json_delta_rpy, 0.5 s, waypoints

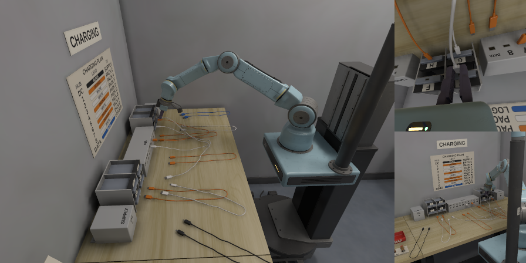R 745 -235 111, 37 0 -93, 0 100 -1, 11. Base. Camera 555 872 707, -1 -84 -54, -100 3 -2

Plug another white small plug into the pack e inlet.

{"arm": {"position": {"x": 11.4, "y": -0.2, "z": -0.5}, "rotation": {"roll": 0.2, "pitch": -0.4, "yaw": 0.4}, "grip": 0.00}, "base": {"forward": 0.0, "left": 0.2, "turn_left": 0.0}}
